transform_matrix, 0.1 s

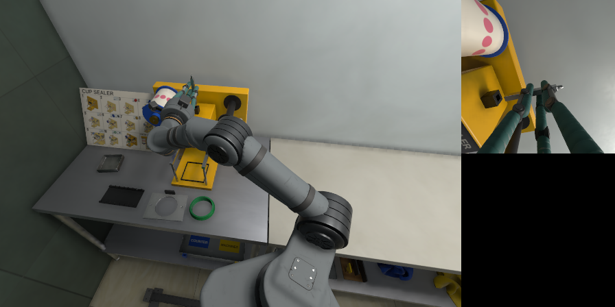R 755 108 389, 92 -40 1, 19 46 87, 20. Base. Head -15 47. Camera 17 148 801, 66 -17 -73, -26 -97 0
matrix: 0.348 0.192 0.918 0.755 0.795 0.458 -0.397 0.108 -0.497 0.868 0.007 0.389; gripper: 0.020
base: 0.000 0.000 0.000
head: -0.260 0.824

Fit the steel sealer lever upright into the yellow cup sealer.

matrix: 0.353 0.185 0.917 0.755 0.778 0.487 -0.397 0.109 -0.521 0.853 0.028 0.386; gripper: 0.000
